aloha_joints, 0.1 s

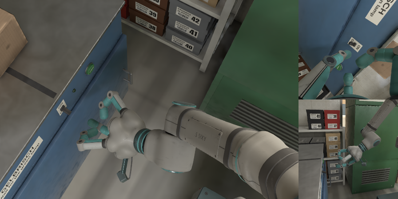R joints -62 -1 86 62 128 29 -149, 168 603 716, 0 82 -57, -1 57 82, 19, tips 0 -1 180, 25 14 132, -25 14 132. Camera -30 365 1695, 32 13 -94, 49 -87 4
[-1.087, -0.013, 1.504, 1.075, 2.229, 0.504, -2.596, 0.10, 0.000, -0.001, 0.180, 0.025, 0.014, 0.132, -0.025, 0.014, 0.132]

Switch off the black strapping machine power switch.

[-1.069, -0.090, 1.519, 1.148, 2.215, 0.519, -2.599, 0.10, 0.000, -0.001, 0.180, 0.025, 0.014, 0.133, -0.025, 0.014, 0.133]
